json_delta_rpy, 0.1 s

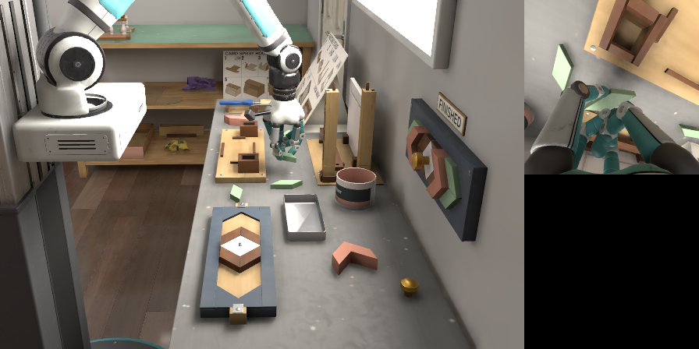R 509 248 57, 0 0 -100, 47 88 0, 28, tips 0 -21 147, -21 7 87, 13 18 147, -13 18 147, 14 5 113. Base. Camera 437 -1163 622, 1 91 -41, 100 -1 0

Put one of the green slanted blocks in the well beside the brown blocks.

{"arm": {"position": {"x": -6.8, "y": -25.9, "z": 1.3}, "rotation": {"roll": 0.0, "pitch": 0.0, "yaw": -1.5}, "grip": 0.08}}
